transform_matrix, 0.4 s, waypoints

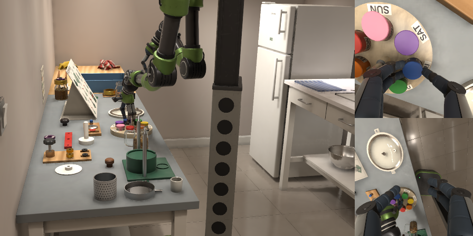R 275 -416 263, 0 0 -100, -98 -18 0, 56, tips 0 -37 145, 12 36 147, -12 36 146. L 371 -219 46, 0 0 -100, 67 -74 0, 31, tips 0 23 143, 12 -25 146, -12 -25 145. Base. Camera -129 1826 665, 12 -95 -28, -99 -13 3
right matrix: 0.178 -0.984 0.000 0.275 -0.984 -0.178 0.001 -0.416 -0.001 0.000 -1.000 0.263; gripper: 0.056; thumb: 0.000 -0.037 0.145; index: 0.012 0.036 0.147; middle: -0.012 0.036 0.146
left matrix: 0.744 0.668 -0.002 0.371 0.668 -0.744 0.004 -0.219 0.001 -0.004 -1.000 0.046; gripper: 0.031; thumb: 0.000 0.023 0.143; index: 0.012 -0.025 0.146; middle: -0.012 -0.025 0.145
base: 0.000 0.000 0.000

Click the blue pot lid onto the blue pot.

right matrix: 0.178 -0.984 -0.001 0.276 -0.984 -0.178 0.002 -0.417 -0.002 0.001 -1.000 0.263; thumb: 0.000 -0.036 0.146; middle: -0.012 0.036 0.147
left matrix: 0.743 0.669 -0.004 0.370 0.669 -0.743 0.006 -0.217 0.001 -0.007 -1.000 0.044; gripper: 0.038; thumb: 0.000 0.027 0.144; index: 0.012 -0.029 0.146; middle: -0.012 -0.029 0.145
